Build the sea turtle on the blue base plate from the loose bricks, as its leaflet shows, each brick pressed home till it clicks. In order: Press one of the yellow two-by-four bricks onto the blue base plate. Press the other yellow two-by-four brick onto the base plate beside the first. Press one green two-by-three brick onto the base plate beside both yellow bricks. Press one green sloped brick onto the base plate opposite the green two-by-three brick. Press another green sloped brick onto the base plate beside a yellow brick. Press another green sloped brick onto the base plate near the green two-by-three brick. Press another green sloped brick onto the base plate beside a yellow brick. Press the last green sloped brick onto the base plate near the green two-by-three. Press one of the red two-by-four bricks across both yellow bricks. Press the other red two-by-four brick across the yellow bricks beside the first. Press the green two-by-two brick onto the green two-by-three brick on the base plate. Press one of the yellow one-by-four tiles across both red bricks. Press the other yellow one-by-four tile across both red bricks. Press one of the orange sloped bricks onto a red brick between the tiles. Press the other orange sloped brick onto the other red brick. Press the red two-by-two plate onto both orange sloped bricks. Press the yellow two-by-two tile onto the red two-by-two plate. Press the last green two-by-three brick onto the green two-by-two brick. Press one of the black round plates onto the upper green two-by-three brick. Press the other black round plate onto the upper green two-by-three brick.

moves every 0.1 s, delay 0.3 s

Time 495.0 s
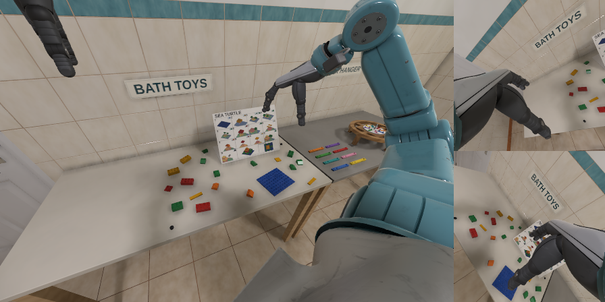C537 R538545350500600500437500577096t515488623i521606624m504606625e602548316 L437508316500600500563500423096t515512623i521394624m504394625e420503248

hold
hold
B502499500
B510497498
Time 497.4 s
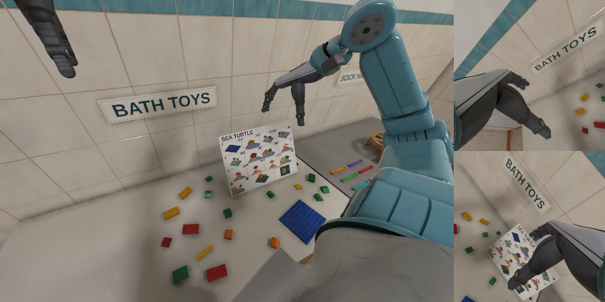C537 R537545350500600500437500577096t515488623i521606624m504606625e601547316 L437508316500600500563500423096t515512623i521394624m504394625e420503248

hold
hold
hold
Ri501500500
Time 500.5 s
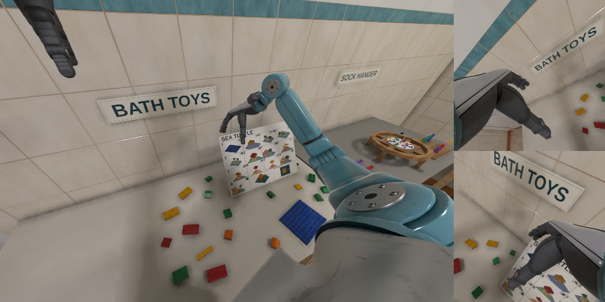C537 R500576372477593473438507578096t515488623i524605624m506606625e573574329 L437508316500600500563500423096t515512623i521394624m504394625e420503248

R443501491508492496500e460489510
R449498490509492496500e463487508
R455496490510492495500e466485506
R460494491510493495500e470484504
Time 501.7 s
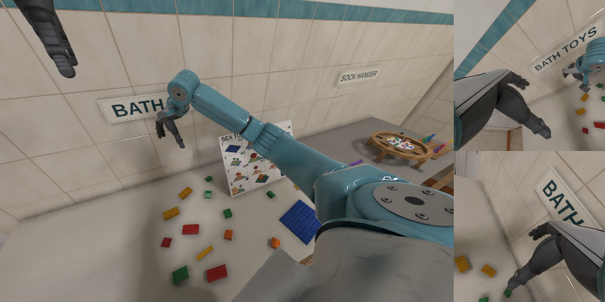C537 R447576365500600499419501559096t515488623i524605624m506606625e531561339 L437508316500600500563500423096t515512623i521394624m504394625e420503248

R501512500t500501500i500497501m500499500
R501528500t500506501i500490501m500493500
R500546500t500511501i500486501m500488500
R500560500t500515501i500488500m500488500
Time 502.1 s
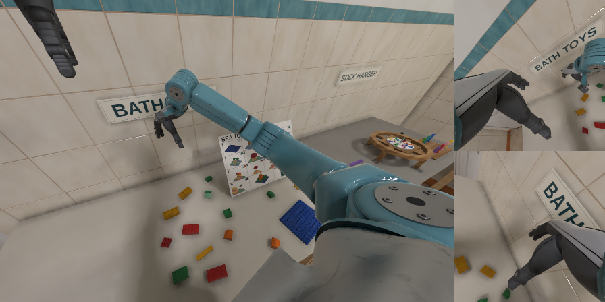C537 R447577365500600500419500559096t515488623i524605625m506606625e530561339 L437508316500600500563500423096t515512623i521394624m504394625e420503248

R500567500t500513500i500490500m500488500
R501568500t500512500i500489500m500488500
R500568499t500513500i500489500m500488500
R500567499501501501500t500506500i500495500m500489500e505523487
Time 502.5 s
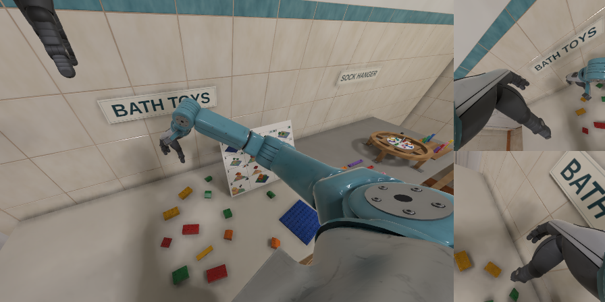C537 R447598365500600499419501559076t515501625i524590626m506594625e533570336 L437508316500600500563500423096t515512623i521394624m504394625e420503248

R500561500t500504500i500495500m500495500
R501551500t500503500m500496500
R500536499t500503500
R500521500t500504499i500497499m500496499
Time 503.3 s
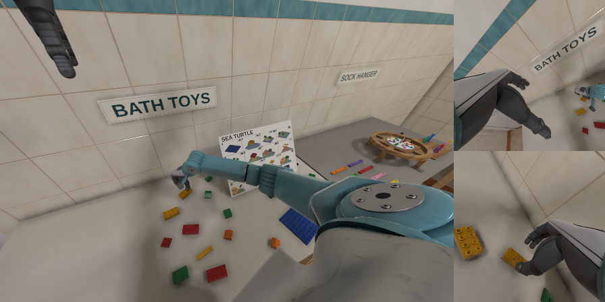C537 R447641364500600500420500559043t515517624i524575625m506576625e535587327 L437508316500600500563500423096t515512623i521394624m504394625e420503248

hold
R501507501
R502514502
R502520502500500499500
R501521501
R500517500
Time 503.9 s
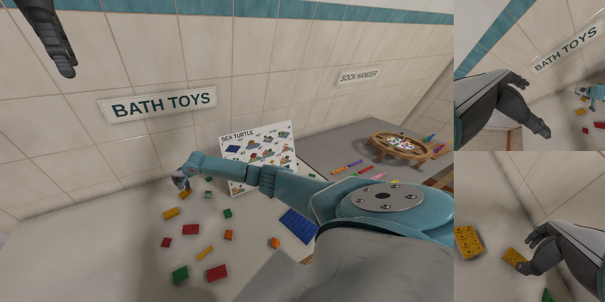C537 R447642365499600500420499559045t515516624i524577625m506576625e535588326 L437508316500600500563500423096t515512623i521394624m504394625e420503248

R500511500t500503500i500497500m500497500
R500506501t500504500i500498500m500498500
R500503500t501514498i500493499m500493498
Rt500503500i500497500m500498500
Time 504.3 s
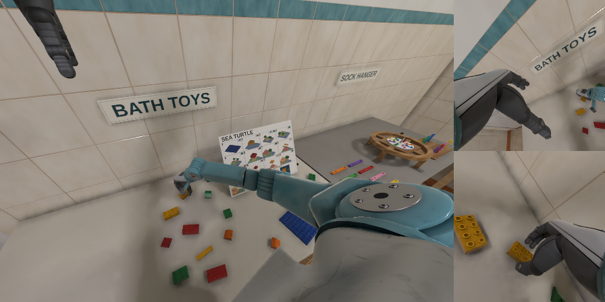C537 R447650365500600500420500559045t515516624i524577625m506576625e533590324 L437508316500600500563500423096t515512623i521394624m504394625e420503248

Rt500507498i500495499m500496499
R500500500t501516496i499491498m500491498
Rt503530490i498484496m500484495
Rt503530489i498484496m500484495
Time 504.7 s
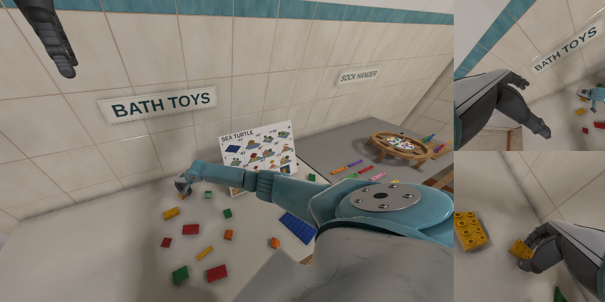C537 R447652365500600500420500559031t516525624i524572625m506571624e533590324 L437508316500600500563500423096t515512623i521394624m504394625e420503248

R500500500t503530488i498483496m499484494
Rt503531488m499484494
hold
hold
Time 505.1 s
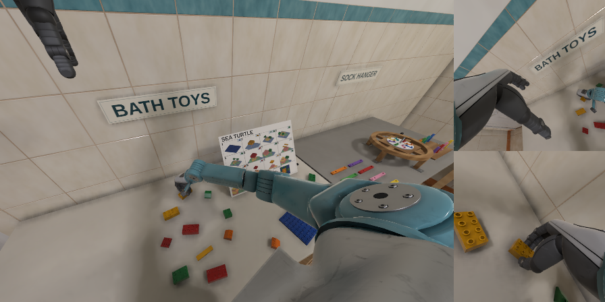C537 R447652365500600500420500559026t516528623i523569625m507568625e533590324 L437508316500600500563500423096t515512623i521394624m504394625e420503248

hold
hold
Re499506495
R500500500e497512489
Re495515485
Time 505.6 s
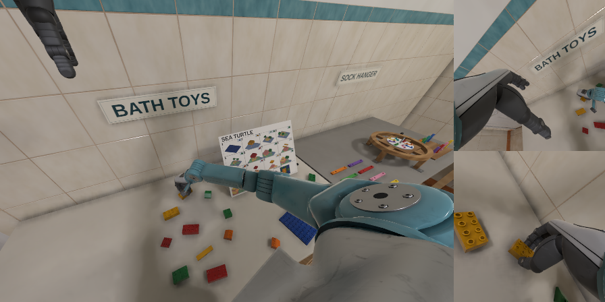C537 R447652365500600500420500559026t516528624i523568625m506568624e533590324 L437508316500600500563500423096t515512623i521394624m504394625e420503248

Re493515483
Re492514483
R500500500500501500500e491512483
Re489511482
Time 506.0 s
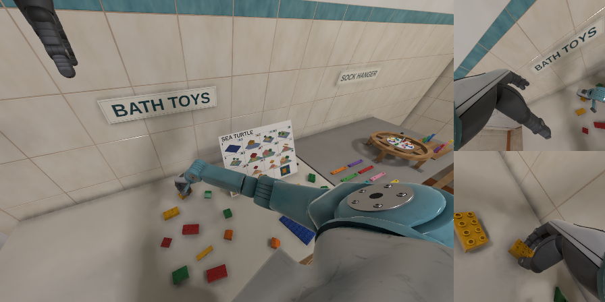C537 R447652365500600500420500559026t516528624i523568625m506568624e532594320 L437508316500600500563500423096t515512623i521394624m504394625e420503248

Re489510483
R500501500
hold
hold
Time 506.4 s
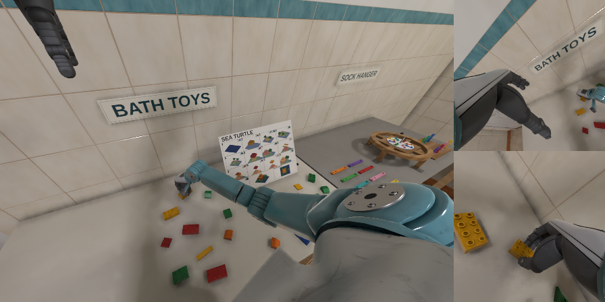C537 R447652365500600500420500560026t516528624i523568625m506568624e528600312 L437508316500600500563500423096t515512623i521394624m504394625e420503248

R501499500
R506491499
R515482496
R532477492500501500500
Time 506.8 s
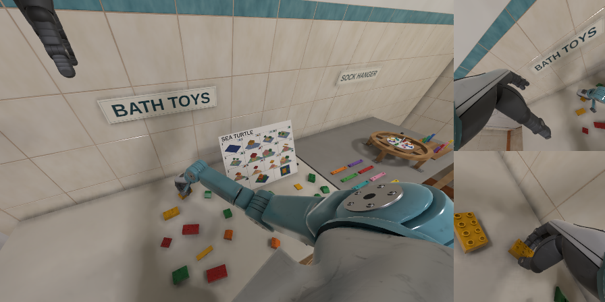C537 R447652365500600500420500560026t516528624i523568625m506568624e526601310 L437508316500600500563500423096t515512623i521394624m504394625e420503248

R549477488500503500500
R558478485500503500500e553511487
R561480484499503500500
R561482484499503500500
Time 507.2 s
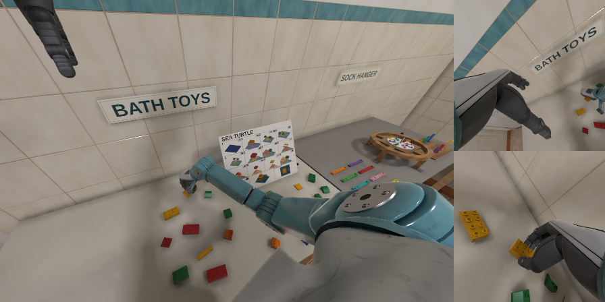C537 R458644363500600501421500561026t516528624i523568625m506568624e534603309 L437508316500600500563500423096t515512623i521394624m504394625e420503248

R562483484499503499500
R562484485499503499500
R562485485499503500500
R562487484500503500500
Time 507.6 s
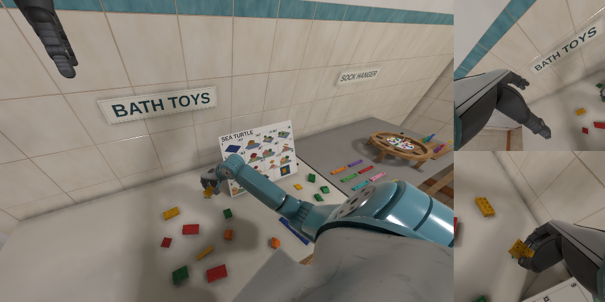C537 R484636356499600501424499565026t516528624i523568625m506568624e558606303 L437508316500600500563500423096t515512623i521394624m504394625e420503248

R562488484500503500500e551482467
R563490484499504499500e545481461
R564492484499504499500e539479456
R564494484500503500500e532479450
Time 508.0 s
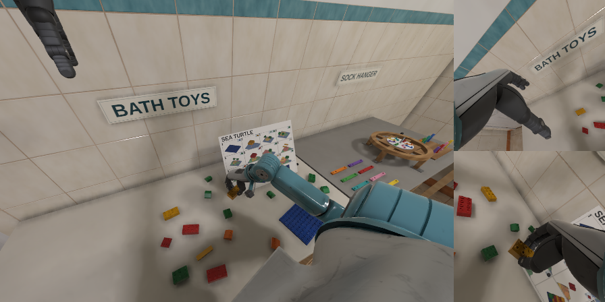C537 R510629349499600501427499568026t516528624i523568625m506568624e583601294 L437508316500600500563500423096t515512623i521394624m504394625e420503248

R564497484500503500500
R564502484500504499500
R563507485499504499500
R560517486499503500500t502532487i499484495
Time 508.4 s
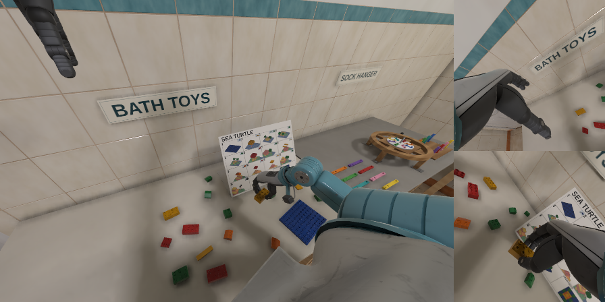C537 R538626342499600501430499572026t516528624i523568625m506568624e600592275 L437508316500600500563500423096t515512623i521394624m504394625e420503248

R555527487500503500500e494497462
R541535490e484512473
R524539493500501499500e485514487
R511532497e491510496
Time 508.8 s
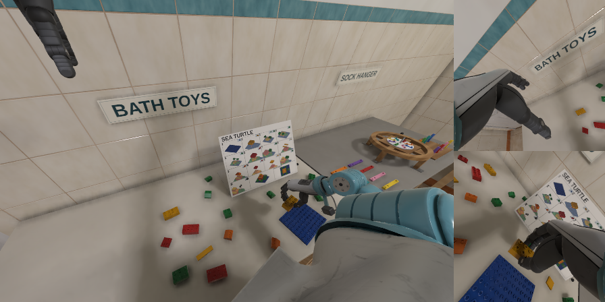C537 R564631335499600500434500575025t515528624i524568625m506568625e606583254 L437508316500600500563500423096t515512623i521394624m504394625e420503248

R504521499
R501510500
hold
hold
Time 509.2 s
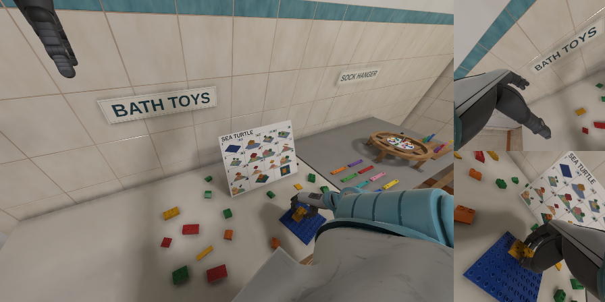C537 R574646333500600500435500576025t515528624i524568625m507568625e600588246 L437508316500600500563500423096t515512623i521394624m504394625e420503248

hold
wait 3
R500504499500503500500
R500507498500505500500
R500507498500504500500t504532487
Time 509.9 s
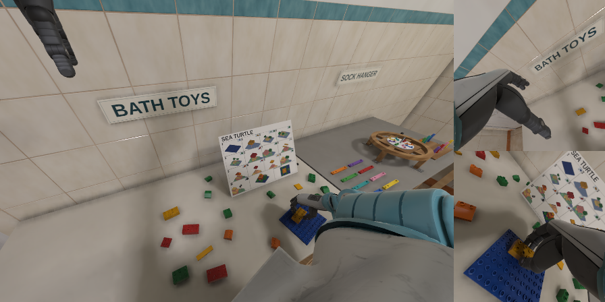C537 R574646333500600500435500576025t515528624i524568625m507568625e600589246 L437508316500600500563500423096t515512623i521394624m504394625e420503248

R500505499
hold
R500501500
hold
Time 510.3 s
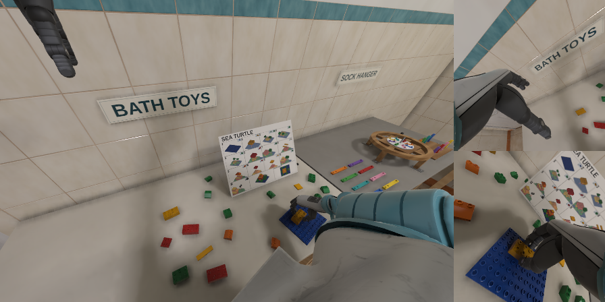C537 R574649332500600500439500579025t515528624i524568625m507568625e598590245 L437508316500600500563500423096t515512623i521394624m504394625e420503248

R499501500
R500501501
hold
R501501501
R501501500
hold
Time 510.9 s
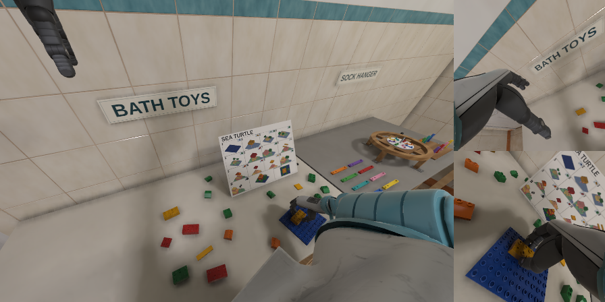C537 R574649332500600500439500579025t515528624i524568625m507568625e598590245 L437508316500600500563500423096t515512623i521394624m504394625e420503248

R500501500
hold
Rt505532487
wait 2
R500505499
R500510499
R500513499
R500516499t503532487m499484494
hold
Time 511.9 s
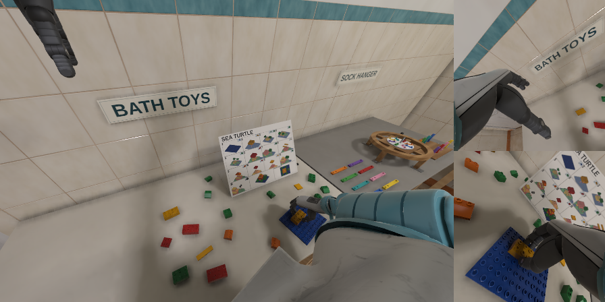C537 R574650333500600501439500579025t516528624i524568625m507568625e598590245 L437508316500600500563500423096t515512623i521394624m504394625e420503249

R500513499
hold
hold
R501507499t502517495i499492498m500492498
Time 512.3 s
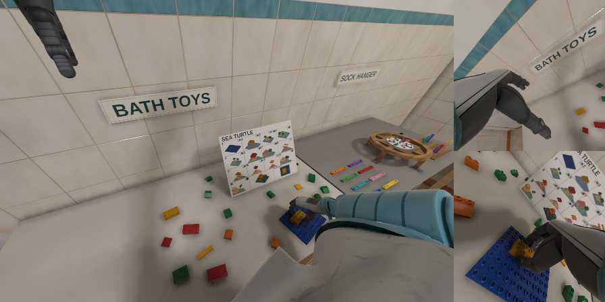C537 R574651333500600501439499579025t515527624i524567624m506567624e598591246 L437508316500600500563500423096t515512623i521394624m504394625e420503249

R501501499t500499500i500501500m500500501
R500501499i500501500m500501500
Rt500499500i500501500m500501500
Rt500499500i500502500m500502499
Rt500498500i500503500m500502500
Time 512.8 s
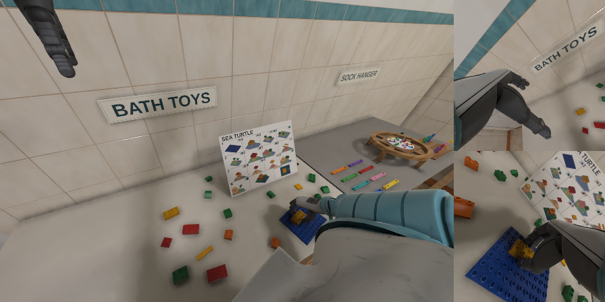C537 R574650332500600500439500579028t515525624i524568625m507568625e598590245 L437508316500600500563500423096t515512623i521394624m504394625e420503248

Rt500497500i500503500m500503500
R500498500t500496500i500503500m500503500
R500488500t500490500i500509500m500509500
R496476500500499500500t500486501i500514501m500514501
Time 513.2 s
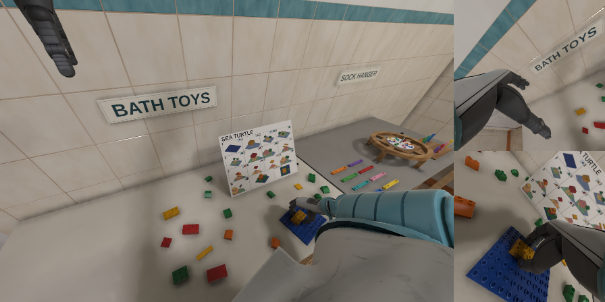C537 R574651332500600500439500579033t515523624i524571625m507571624e598590245 L437508316500600500563500423096t515512623i521394624m504394625e420503248

R479467501500494500500t500483501i500518501m500518501
R461464502500489500500t500486500
R447470503500484500500
R439480502499480500500
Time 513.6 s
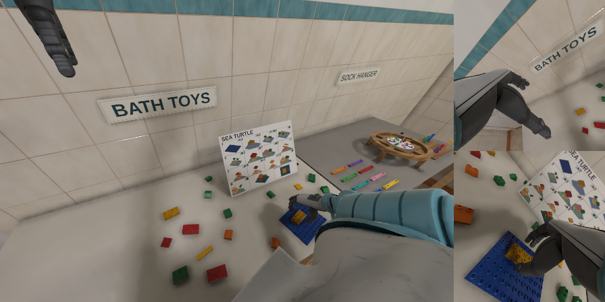C537 R572644332500600500438500578056t515512624i524583626m507583625e599589245 L437508316500600500563500423096t515512623i521394624m504394625e420503248

R436489502499479500500t500499500
R435493503500480501500e493513550
R435495503500480501500e486514553
R435497502500480501500e481511557
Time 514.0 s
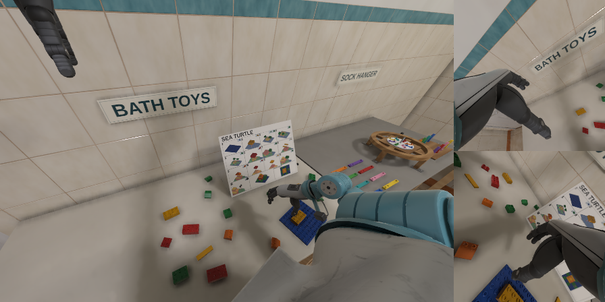C537 R549633333501600500420501560077t515501624i524592626m507592625e603588256 L437508316500600500563500423096t515512623i521394624m504394625e420503248

R435499502499480501500e474511558
R435500502499480501500e464512556
R434501503500480501500e455513550
R434503503500480501500e447513544
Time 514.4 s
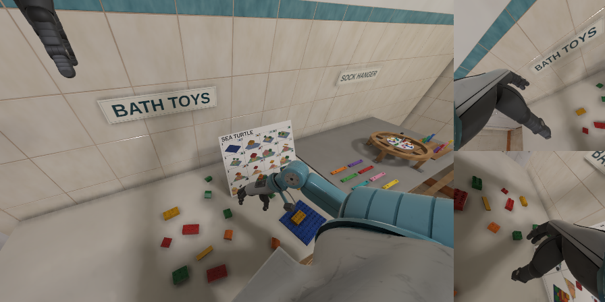C537 R520631334501600500406501533077t515501624i524593626m507592625e598594279 L437508316500600500563500423096t515512623i521394624m504394625e420503248

R434504502500479501500e440512537
R433504502499479501500e435509530
R433504502499480501500e433504525
R433505502500480501500e432499521
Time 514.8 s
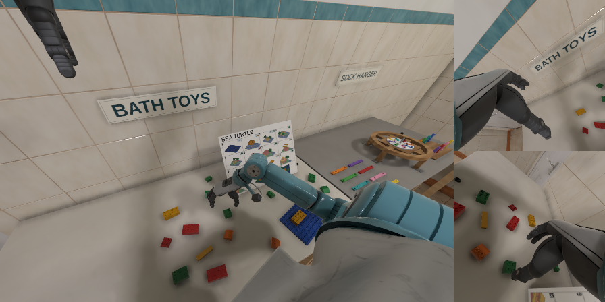C537 R492632335501600500400501503077t515501624i524593626m507592625e579599302 L437508316500600500563500423096t515512623i521394624m504394625e420503248

R434507502500479501500
R436508502500479501500
R442509502501481501500
R451510501501484501500
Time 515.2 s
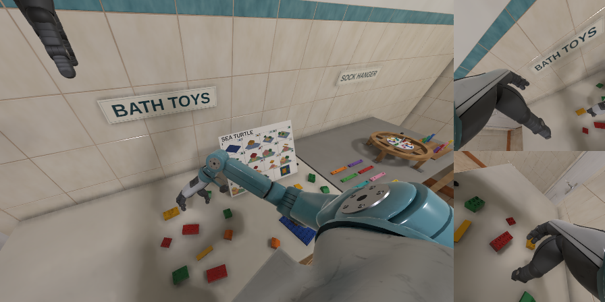C537 R463634336501600499404501472077t515501624i524593626m507592625e550601313 L437508316500600500563500423096t515512623i521394624m504394625e420503248

R468510501500491500500
R483508501500497500500
R493505500
hold
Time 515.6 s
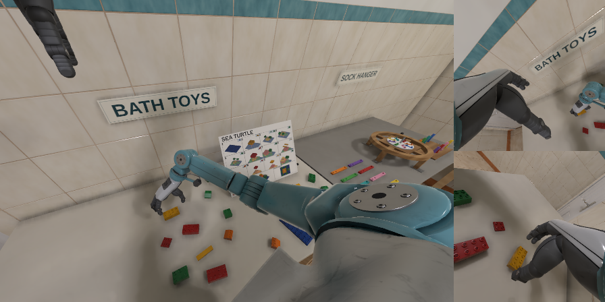C537 R440638337501600499415501448077t515501624i524593626m507592625e522593318 L437508316500600500563500423096t515512623i521394624m504394625e420503248

hold
hold
hold
R501508502500501501500
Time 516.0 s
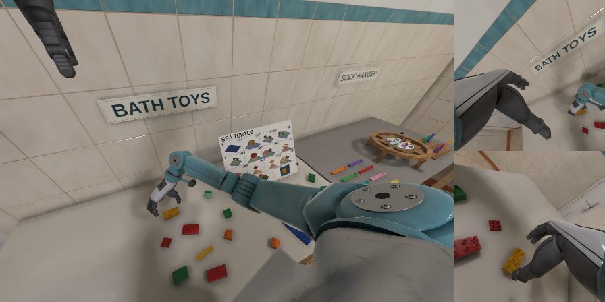C537 R437640337502600500415501447077t515501624i524593626m507592625e516590317 L437508316500600500563500423096t515512623i521394624m504394625e420503248

R500517503501503501500
R500522502501503501500
R500523502
R500518502500501501500
R500512500t500503500i500499500m500497500
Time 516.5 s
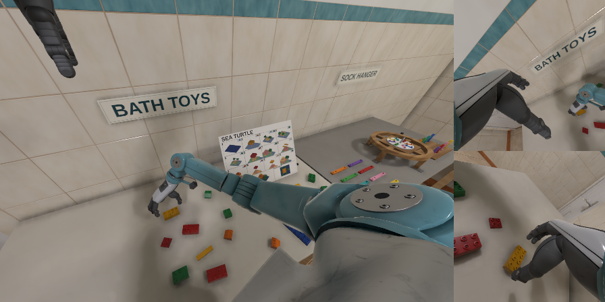C537 R437643338501600500414500449077t515501624i524593626m507592625e516591316 L437508316500600500563500423096t515512623i521394624m504394625e420503248

R500507499t500505500i500497500m500496500
R500503500
Rt500501500i500501500m499500500
Rt500505500i499499500m500497500
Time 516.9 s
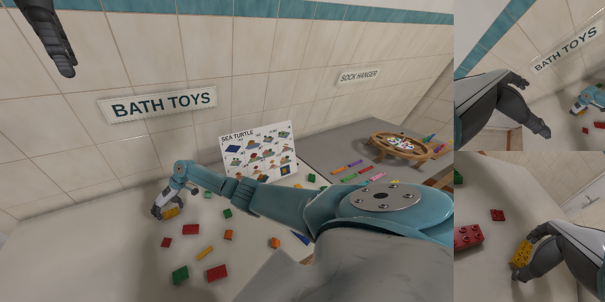C537 R437651338499600500413500450076t515501624i524592626m507592625e515592315 L437508316500600500563500423096t515512623i521394624m504394625e420503248

Rt500502500m500498500
Rt500505500i500497500m500495500
Rt500504500i500497500m500495500
Rt500504500i500497500m500495500
Rt500499500i500497500m500501500
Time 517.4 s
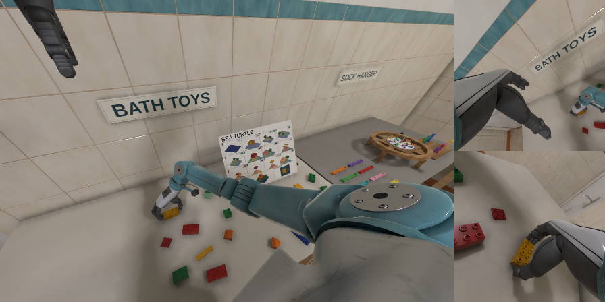C537 R437652338499600500413500450066t515507624i524590626m506587625e515592315 L437508316500600500563500423096t515512623i521394624m504394625e420503248

Ri500497500m500501500
Ri500496500
hold
Rt500502500i500501500m500499500
Rt501516499i500495500m500492499
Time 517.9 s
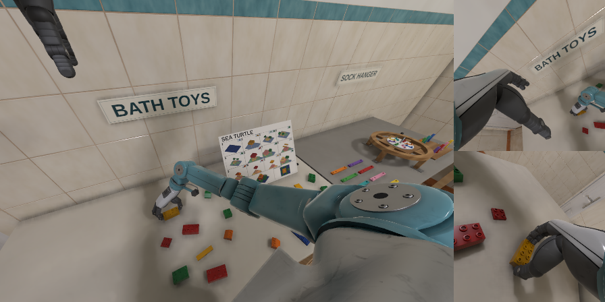C537 R437652338499600500413500450063t515508624i524586626m506586625e515592315 L437508316500600500563500423096t515512623i521394624m504394625e420503248

Rt502530496i499487499m500486498
Rt503537492i499481498m499482496
hold
Rt502537491i498479497m499480495
Rm500480495
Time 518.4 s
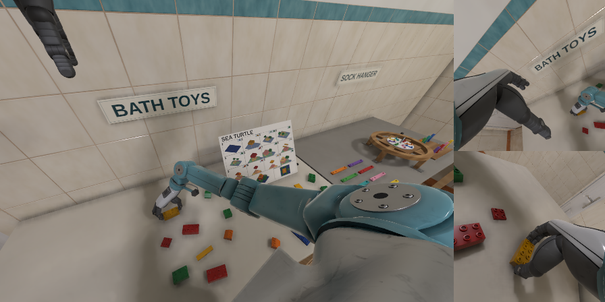C537 R437652338499600500413500450058t515511624i524584626m507584625e515592315 L437508316500600500563500423096t515512623i521394624m504394625e420503248

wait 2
R500493500
R500485500
R500479500
R500477500
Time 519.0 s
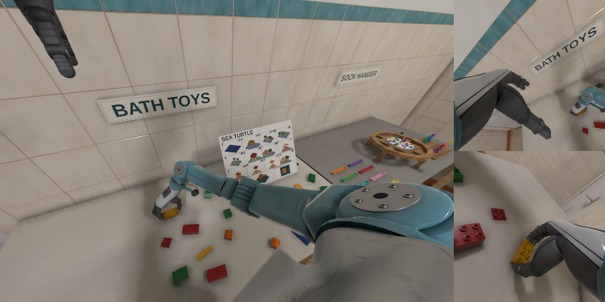C537 R437652338499600500413500450057t515512625i523584626m506584625e515592315 L437508316500600500563500423096t515512623i521394624m504394625e420503248

R500482500
R500489500
R500495500
hold
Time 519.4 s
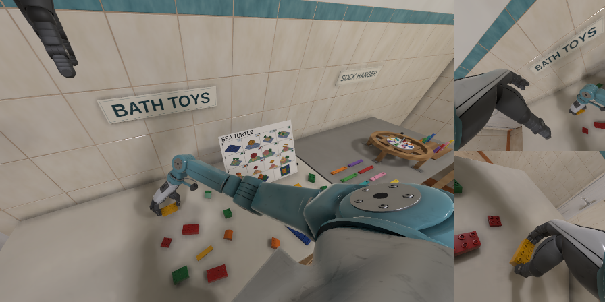C537 R437643339499600501413500450057t515512625i523584626m507584625e517592316 L437508316500600500563500423096t515512623i521394624m504394625e420503248

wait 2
B498498500
B493492500
B486484500
B479475500
